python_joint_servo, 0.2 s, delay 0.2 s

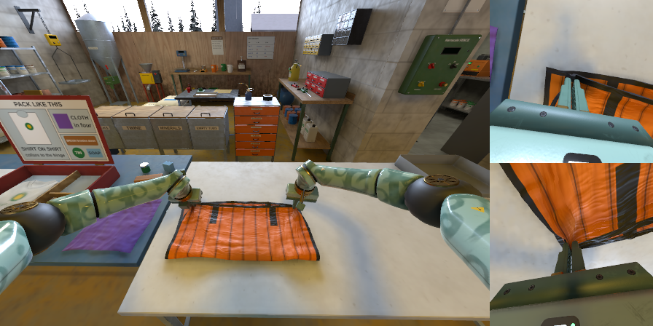R joints 90 25 -112 62 -110 67 -150, 622 -219 35, 18 -1 -98, 15 99 2, 4. L joints 79 33 -94 74 -139 67 33, 633 223 37, 40 1 -92, 0 -100 0, 4. Torso joints 328. Base. Head 0 35. Camera 158 0 581, 82 0 -57, 0 -100 0
right.servo_j([1.570, 0.436, -1.950, 1.074, -1.923, 1.173, -2.611])
right.gripper.move(0.004)
left.servo_j([1.379, 0.575, -1.633, 1.285, -2.425, 1.163, 0.581])
left.gripper.move(0.004)
torso.move(0.328)
base.move(0.000, 0.000, 0.000)
head.move(-0.002, 0.609)

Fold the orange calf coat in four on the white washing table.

right.servo_j([1.559, 0.415, -1.945, 1.026, -1.910, 1.173, -2.640])
right.gripper.move(0.000)
left.servo_j([1.374, 0.561, -1.629, 1.251, -2.416, 1.153, 0.566])
left.gripper.move(0.000)
head.move(0.000, 0.612)
